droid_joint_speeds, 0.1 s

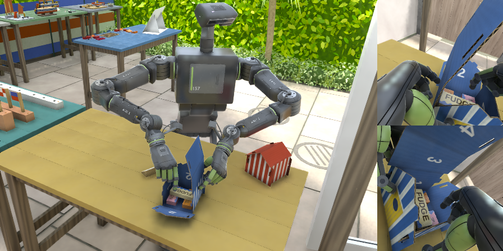R joints 78 51 -88 97 57 -43 36, 584 -189 866, 14 6 -99, 91 38 15, 49, tips 17 3 124, 15 91 125, 6 43 74, -10 40 66, -21 39 60. L joints 82 20 -104 88 18 -35 138, 591 -87 877, 17 -74 -65, -98 -15 -8, 45, tips 13 -6 120, 15 -90 126, 6 -44 73, -10 -40 65, -21 -40 58. Torso joints 363. Base. Camera 1516 -240 1578, -88 10 -46, 9 99 5

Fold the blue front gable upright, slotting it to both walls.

[0.19, -0.01, 0.05, -0.07, 0.27, -0.17, -0.20, 0.49, 0.000, 0.000, 0.000, 0.000, 0.000, 0.000, 0.000, 0.000, 0.000, 0.000, 0.000, 0.000, 0.000, 0.000, 0.000, -0.03, 0.09, 0.03, 0.16, -0.07, -0.08, 0.02, 0.54, 0.000, 0.000, 0.000, 0.000, 0.000, 0.000, 0.000, 0.000, 0.000, 0.000, 0.000, 0.000, 0.000, 0.000, 0.000, 0.000, 0.000, 0.000, 0.00]
